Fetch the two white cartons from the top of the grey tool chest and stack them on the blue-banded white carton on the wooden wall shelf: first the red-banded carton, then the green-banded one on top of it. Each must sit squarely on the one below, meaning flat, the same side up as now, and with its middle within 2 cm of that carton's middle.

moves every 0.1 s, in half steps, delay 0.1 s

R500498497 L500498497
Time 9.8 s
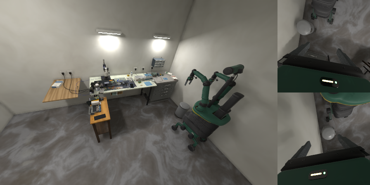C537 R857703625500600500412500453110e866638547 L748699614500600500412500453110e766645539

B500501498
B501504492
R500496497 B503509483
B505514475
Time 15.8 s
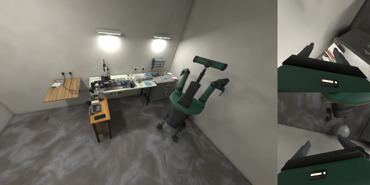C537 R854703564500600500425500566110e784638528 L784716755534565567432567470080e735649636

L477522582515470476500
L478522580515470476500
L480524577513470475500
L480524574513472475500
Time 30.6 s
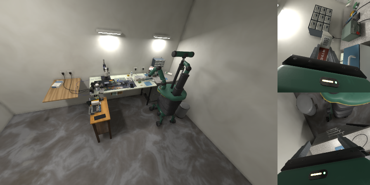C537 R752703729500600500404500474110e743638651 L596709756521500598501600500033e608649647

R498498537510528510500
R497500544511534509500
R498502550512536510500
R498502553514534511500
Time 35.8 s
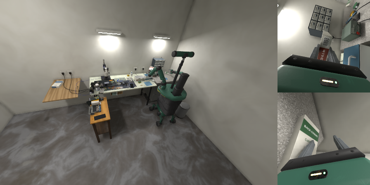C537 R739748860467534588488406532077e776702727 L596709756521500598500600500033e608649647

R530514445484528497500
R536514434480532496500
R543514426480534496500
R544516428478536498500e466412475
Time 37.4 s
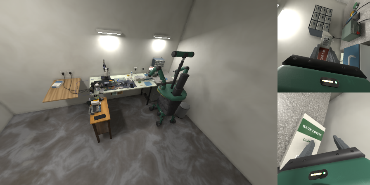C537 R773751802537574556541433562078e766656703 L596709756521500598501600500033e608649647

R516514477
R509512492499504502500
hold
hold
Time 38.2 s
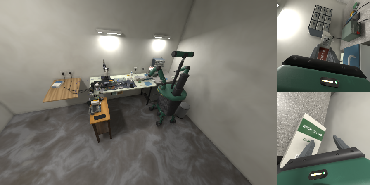C537 R775752795536576554543435563077e767653698 L596709756521500598501600500033e608649647

R510484482499490502500
R508458494
R504438501
R501438498
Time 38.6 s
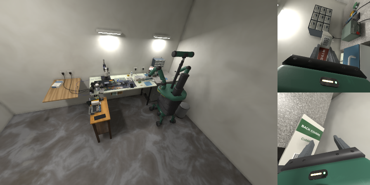C537 R777747791531577555538436567080e766649691 L596710757521500598501600499033e608649647

R500460497
R501484498
hold
hold
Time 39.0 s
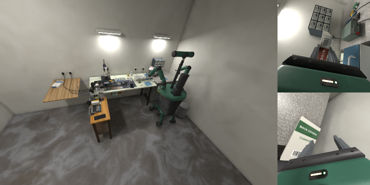C537 R777740791531577556538436567080e764647687 L596709756521500598501600500033e608649647

hold
hold
hold
R501498498
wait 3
B495499500
B485498501
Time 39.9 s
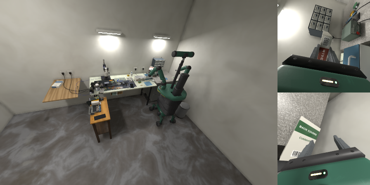C537 R777740791531577556538436567080e764647687 L596709756521500598501600500033e608649647

B474497501
B465497501
B456496501
B448495502
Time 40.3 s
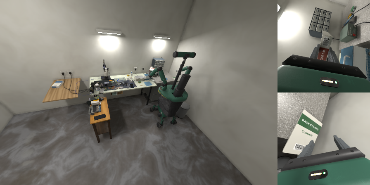C537 R780740782531577556538436567080e767646678 L599709747521500598501600499033e612649637

B442494502
B437493502
B434492502
B433493502
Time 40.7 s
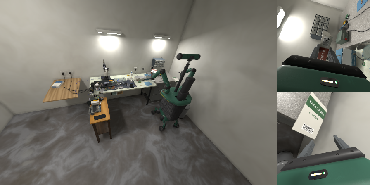C537 R787740763531577556538436567080e776647655 L606709727521500598501600500033e621649614

B434493502
B436493502
B440494502
B446495502
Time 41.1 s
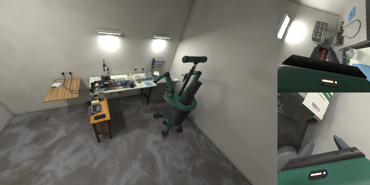C537 R799740733531577556537436567080e787647629 L618709695520500598501600500033e631649587

B454495502
B463496502
B472497501
B482498500
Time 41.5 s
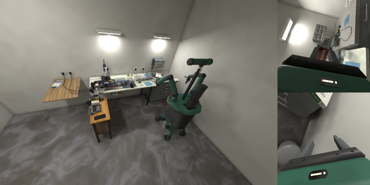C537 R806740714530577556537436568080e794647610 L625709675519500598500600500033e639649567

hold
hold
hold
hold
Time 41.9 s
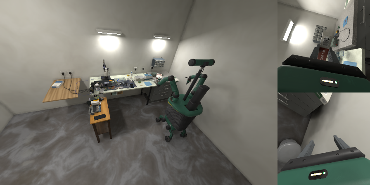C537 R807740710530577556537436568080e796647606 L627709672519500598500600499033e641649563

hold
hold
hold
hold
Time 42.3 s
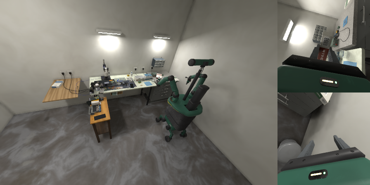C537 R807740710530577556537436568080e796647606 L627709672519500598501600500033e641649563

hold
hold
R497492510510504498500
R490488525521510497500
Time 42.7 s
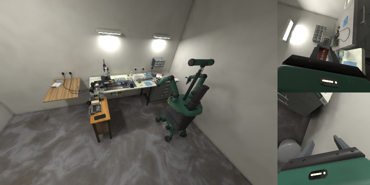C537 R807740711531577557537436567080e796647606 L627709672519500598501600500033e641649563

R482488534528512494500
R481486539533512491500
R479486545537510489500
R479488547539508488500
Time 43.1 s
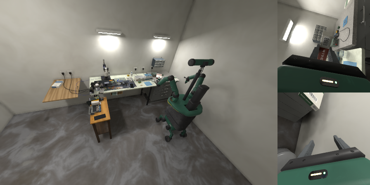C537 R804738718539562568538422549080e792648610 L627709672519500598501600499033e641649563

R474492551538502485500
R472494552535494482500
R472498550534486481500
R472500547531480481500e521554553
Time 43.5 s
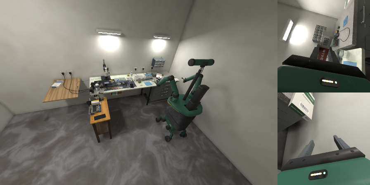C537 R798737729544538581529408528080e793655622 L627709672519500598501600499033e641649563

R472504544527474483500
R475506539523470485500
R475508534521468487500
R475510531520466488500
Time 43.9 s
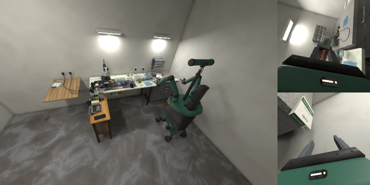C537 R792739739531518593514402515080e797665631 L627709672519500598501600499033e641649563

R475512531517464488500
R476512529516464490500
R478512526515462491500
R478514523514462493500
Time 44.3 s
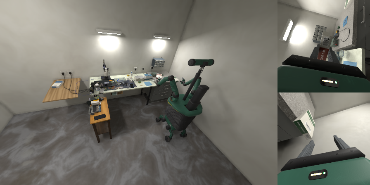C537 R786742745508505600504400505080e803674636 L627709672519500598501600499033e641649563

R478516523511462496500
R478518523508464496500
R479522522503468497500
R482520519498474499500
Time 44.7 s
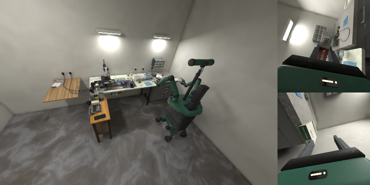C537 R781746751482498598500400498080e809684638 L627709672519500598501600499033e641649563

R491510511497484500500
hold
hold
hold
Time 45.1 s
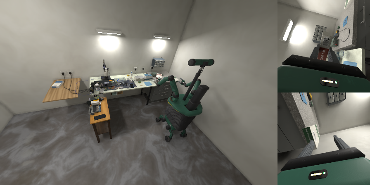C537 R779748753472500596500400500080e811688639 L627709672519500598500600500033e641649563

hold
R497524500
R493552502
R491568505
R490562515501500498500
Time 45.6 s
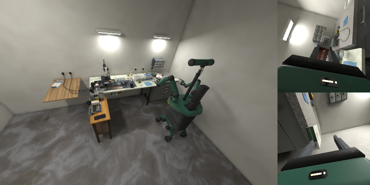C537 R779754754472500596500400500080e811692641 L627709672519500598501600500033e641649563

R485540534
R481518552
R483502556
R486496545
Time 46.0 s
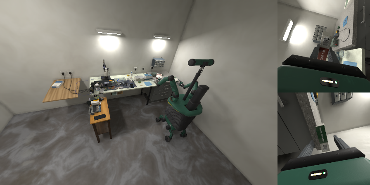C537 R776764761472499596500400499080e807704646 L627709672519500598500600499033e641649563

R492494525
hold
hold
hold
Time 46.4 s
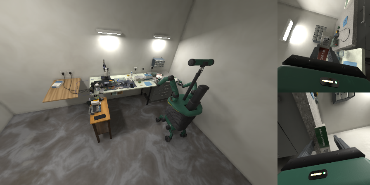C537 R774764767472500596500400500080e804708648 L627709672519500598501600499033e641649563

hold
hold
R501496498500500500460 L519500518501498498500
R501496498500500500460 L539504540503496500500
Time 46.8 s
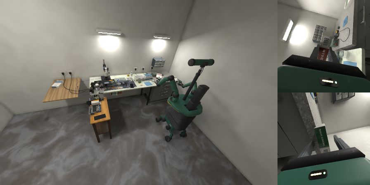C537 R774764767472500596500400500080e804708648 L627709672519500598501600500033e641649563

R501496498500500500460 L558510558503494500500
R500494500500500500460 L565512566503494497500
R498478499500500500460 L569512570503492497500
R498460496500500500466 L571512571501492498500
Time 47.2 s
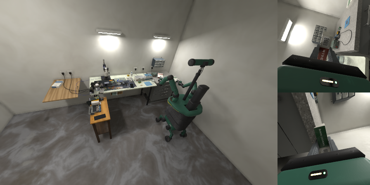C537 R774763767472500596500400500033e804707648 L639712685515498599502600501033e641651570

R496436492 L572514570503492500500
R493422486500502500500 L572514570503490500500
R486410476500504500500 L569516570500488500500
R480406465503506500500 L569518570498488499500
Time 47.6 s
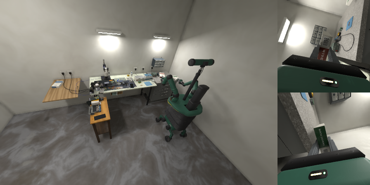C537 R773751766474501596500400501033e805697646 L653716701508497600502600503033e642656582

R471408453503506500500 L569518570500488500500
R465416445502506501500 L569518570500488500500
R458428434502506501500 L568518572499486502500
R453440428503506500500 L568518569499486502500
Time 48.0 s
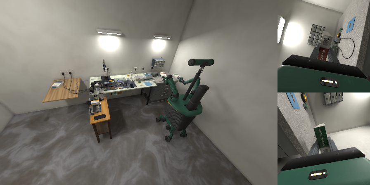C537 R767734756478501598500400501033e802678639 L668720716499498600502600502033e648663597

R451454424503506500500 L566518567499486502500
R451466424500506500500 L562520564499486502500
R457480433500504500500 L554518554499486502500
R464488447503504500500 L542512540499490502500
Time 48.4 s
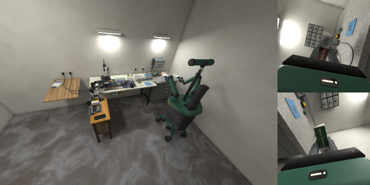C537 R758726740483501599500400501033e796665631 L681725731488499599501600501033e658672610

R480492468 L525504520
R490494487 L509498505500498500500
hold
hold
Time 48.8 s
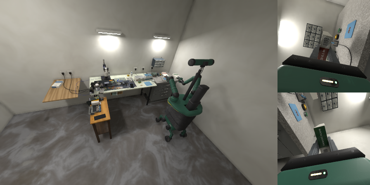C537 R754725735484501599500400500033e794662630 L685727735484500599500600500033e664677615

hold
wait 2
R498494496 L495494496
hold
R497492497
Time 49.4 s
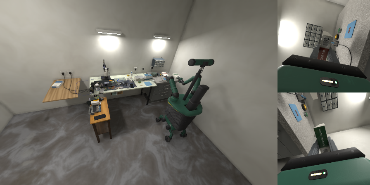C537 R754725735484500599500400500033e793662630 L685727735484500599500600500033e664677615

hold
hold
hold
B499501500
B497504500
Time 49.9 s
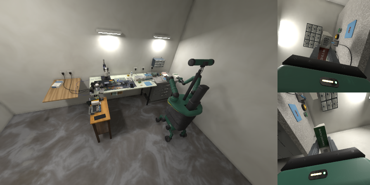C537 R754725735484500599500400500033e793662630 L685727735484500599500600500033e664677615

B495509500
B492514500
B489518500
B486523500
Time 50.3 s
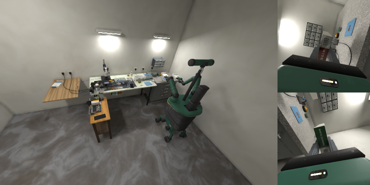C537 R751725731484501599500400501033e790662627 L682727731484500599500600500033e661677612

B483527500
B480531499
B478535499
B476539500
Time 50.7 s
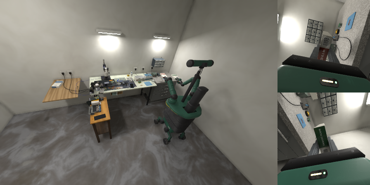C537 R741725720484500599500400500033e781662616 L672727720484500599500600500033e652677602

B474543500
B472546500
B469549500
B467552499
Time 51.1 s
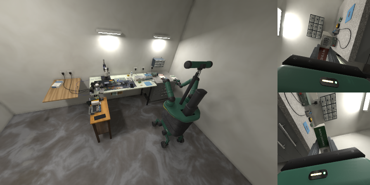C537 R726725703484500599500400500033e767662600 L657727704484500599500600500033e638677586

B466555499
B465557500
B464558500
B463560500
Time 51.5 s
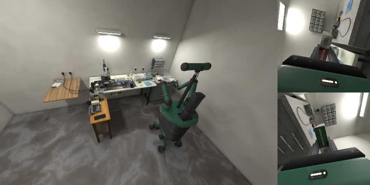C537 R707725682484500599500400500033e749662579 L638727683484500599500600500033e620677565

B462561500
B461562499
B461563499
B461564500
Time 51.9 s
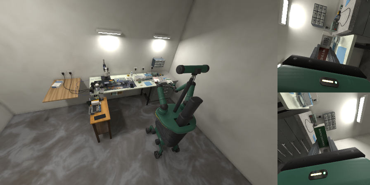C537 R687725658485500599500400500033e728662556 L618727659485500599500600500033e599677542

B461563500
B461562499
L500496497 B462561499
B463560500
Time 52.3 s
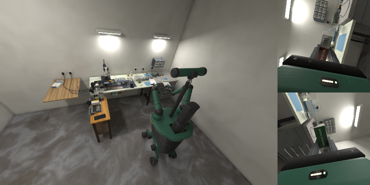C537 R665725634485500599500400500033e707662532 L596727635485500599500600500033e577677518

B463559500
B464557500
B466555499
R500496497 B468552499
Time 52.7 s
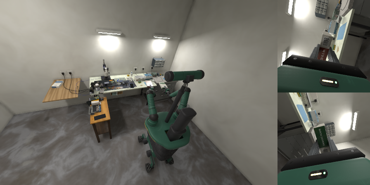C537 R648725614485500599500400500033e686662509 L579727615485500599500600500033e557677495

B470549500
B471546500
B473543500
B476540500
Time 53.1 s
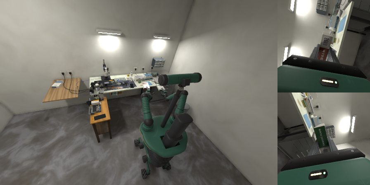C537 R629725593485500599500400500033e669662490 L560727594485500599500600500033e540677476

B478536500
B480532500
B483527499
B486523499
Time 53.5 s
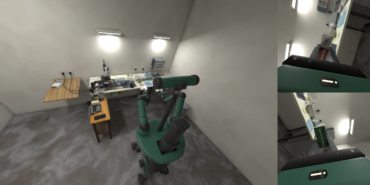C537 R617725580485500599499400500033e657662476 L548727581485500599500600500033e528677462

B489519500
B491514500
B494509500
B497505500
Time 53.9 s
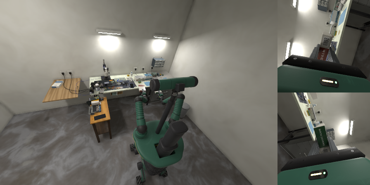C537 R611725574485500599499400500033e650662469 L542727575485500599500600500033e521677455

B499503500
B499506500
B499512500
B498518500
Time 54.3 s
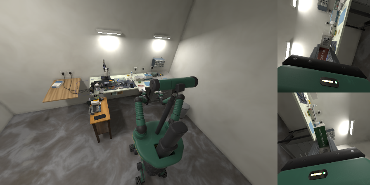C537 R610726573485501599500400501033e648662467 L541727574485500599500600500033e519677454

B496524500
B495530500
B495536501
B494541501
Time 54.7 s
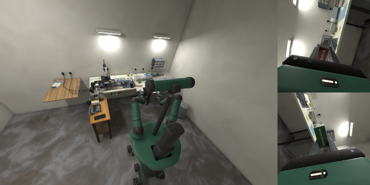C537 R599725568485500599500400500033e639662463 L530727569485500599500600500033e509677449

B493546500
B492551500
B492555500
B491559501
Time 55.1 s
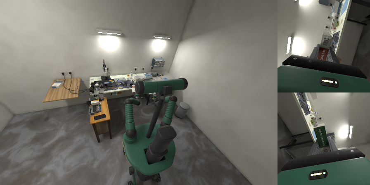C537 R579725559485500599500400500033e620662455 L510727560485500599500600500033e491677441

B490562501
B490565500
B490568500
B490570501
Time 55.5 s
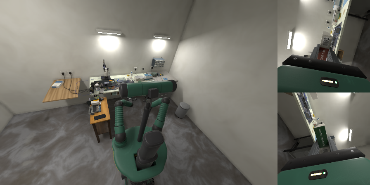C537 R554725547485500599500400500033e596662444 L485727548485500599500600500033e466677429

B489571501
B489572501
B489572501
B489572500
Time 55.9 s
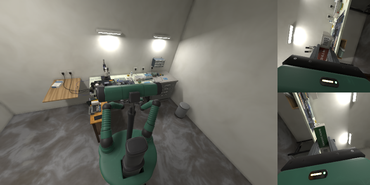C537 R528725536484500599500400500033e567662431 L459727536485500599500600500033e438677416

B489572500
B490571501
B490569501
B490566501
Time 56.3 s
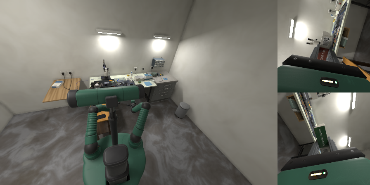C537 R499725522484500599500400500033e538662417 L430727523484500599500600500033e409677403

B490564500
B491561500
B492557501
B492552501
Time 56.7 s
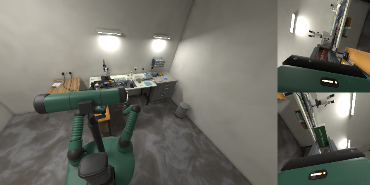C537 R470725509484500599500400500033e512662405 L401727509484500599500600500033e383677391

B492548500
B493544500
B495539500
B495533500
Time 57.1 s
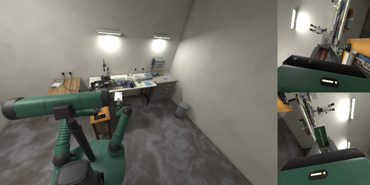C537 R451725500484500599500400500033e493662396 L382727500484500599500600500033e364677381

B496527501
B497521501
B498515500
B498510500
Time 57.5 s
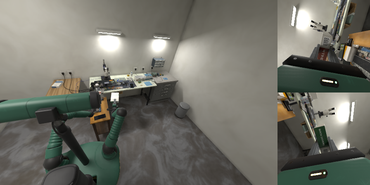C537 R440725496484500599499400500033e481662391 L371727496484500599500600500033e352677376

hold
B501505500
B504510500
B506518500
